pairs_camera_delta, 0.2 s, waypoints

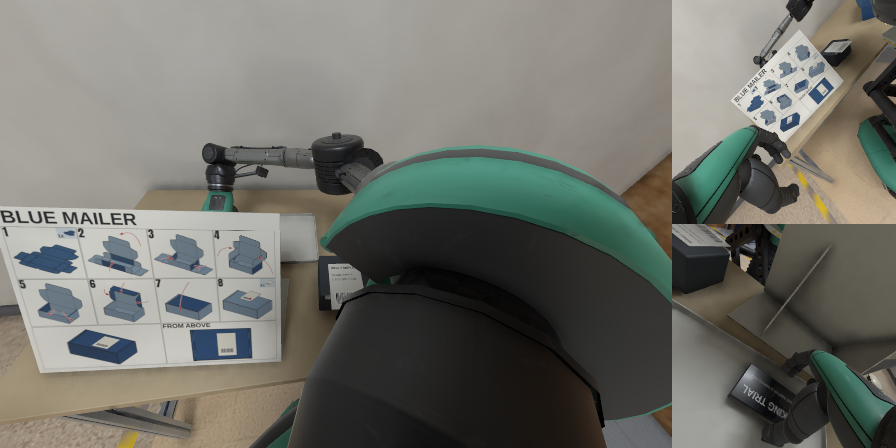R -286 45 615, -10 73 67, 5 68 -73, 79, tips 15 0 124, 24 94 125, 6 93 125, -10 40 66, -21 39 59. L -427 258 57, -10 72 68, -14 67 -73, 37, tips 15 -21 124, 24 -73 125, 6 -72 125, -10 -40 66, -22 -39 59. Base. Head -62 41. Camera 1319, 9 -72 -68

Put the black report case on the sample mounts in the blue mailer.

R: position x=-1 y=+10 z=+10 grip=-1 thumb thumb_x=+0 thumb_y=+1 thumb_z=+0 index index_x=+0 index_y=+0 index_z=+0 middle middle_x=+0 middle_y=+0 middle_z=+0 ring ring_x=+0 ring_y=+1 ring_z=-1 little little_x=+0 little_y=+0 little_z=-1 | L: position x=+0 y=+1 z=+0 grip=-1 thumb thumb_x=+0 thumb_y=+0 thumb_z=-1 middle middle_x=+0 middle_y=+0 middle_z=+0 ring ring_x=+0 ring_y=+0 ring_z=+0 little little_x=+0 little_y=+0 little_z=+0 | base forward=+0 left=+0 turn_left=+0.0 | head pan=+0.2 tilt=+0.0
